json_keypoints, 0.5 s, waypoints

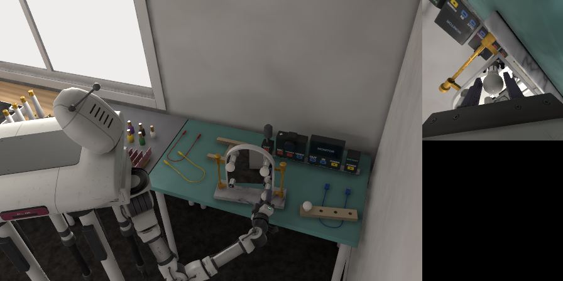R 767 138 86, 38 93 1, -47 21 -86, 47. Base. Camera 482 -970 1415, 4 75 -66, 99 -12 -8
{"arm": {"points": [721.4, 27.0, 83.8, 782.6, 131.2, 114.2, 751.0, 145.0, 56.9]}, "base": [0.0, 0.0, 0.000]}

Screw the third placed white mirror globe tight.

{"arm": {"points": [721.4, 27.0, 83.9, 747.7, 145.5, 111.7, 785.9, 130.7, 59.4]}, "base": [0.5, 0.1, 0.000]}
